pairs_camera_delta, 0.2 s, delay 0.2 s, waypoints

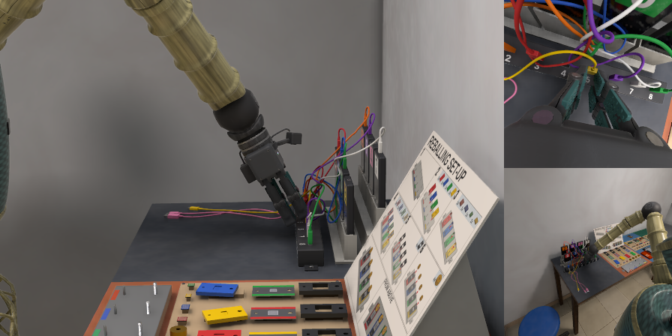R 82 85 1637, 49 85 19, -3 23 -97, 15. Base. Camera 521, -3 -97 -23

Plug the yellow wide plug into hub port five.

position x=+0 y=+2 z=+1 rotation rx=+0.2 ry=-0.5 rz=+1.2 grip=-7 | base forward=+0 left=+0 turn_left=+0.0
